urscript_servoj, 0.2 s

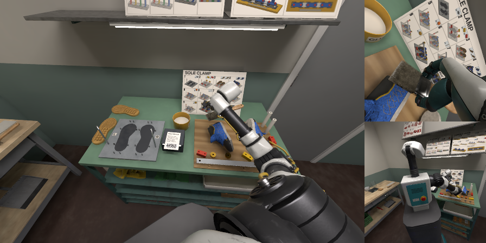R joints 13 46 103 22 -87 16, 455 -516 160, -15 -26 -95, 96 -28 -8, 45, tips 15 16 124, 24 76 125, 7 76 126, -10 43 56, -22 41 51. Torso joints 415. Base. Head -30 45. Camera 65 -46 670, 61 -35 -71, -50 -87 0
servoj([0.2318, 0.8055, 1.8044, 0.3900, -1.5198, 0.2778])
rq_move(136)
set_thumb([0.015, 0.016, 0.124])
set_index([0.024, 0.076, 0.125])
set_middle([0.007, 0.076, 0.126])
set_ring([-0.010, 0.043, 0.056])
set_little([-0.022, 0.041, 0.051])
set_torso([0.415])
set_base([0.000, 0.000, 0.0000])
set_head([-0.5242, 0.7845])

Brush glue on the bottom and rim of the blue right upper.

servoj([0.2339, 0.8103, 1.8090, 0.4127, -1.5137, 0.2820])
rq_move(176)
set_thumb([0.017, 0.047, 0.116])
set_index([0.022, 0.060, 0.121])
set_middle([0.006, 0.060, 0.121])
set_head([-0.5223, 0.7844])
